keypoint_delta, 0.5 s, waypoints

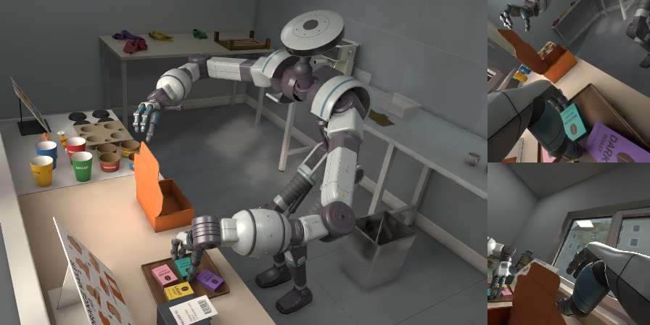R -301 759 1537, -4 61 -80, -23 -78 -58, 60, tips 21 18 153, 30 98 154, 6 99 155. L -86 1006 1088, -14 99 -7, 45 0 -89, 83, tips 21 -6 153, 30 -110 155, 6 -109 155. Base. Camera 1784, 5 48 87, 99 -11 0

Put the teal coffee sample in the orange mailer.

Rt500500500i500500500m500499500 L500500500490499520510500480t500491500i500507500m500506500 B500500500
